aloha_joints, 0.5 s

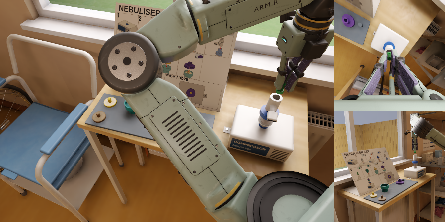R joints -13 116 59 116 -128 -103 93, 423 -285 244, 0 1 -100, -47 -88 -1, 9. Torso joints 616. Camera 251 179 647, 53 -37 -77, -61 -79 -4
[-0.222, 2.028, 1.037, 2.017, -2.227, -1.800, 1.631, 0.07, 0.616]

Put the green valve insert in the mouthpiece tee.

[-0.217, 2.015, 1.061, 2.035, -2.216, -1.796, 1.626, 0.00, 0.616]
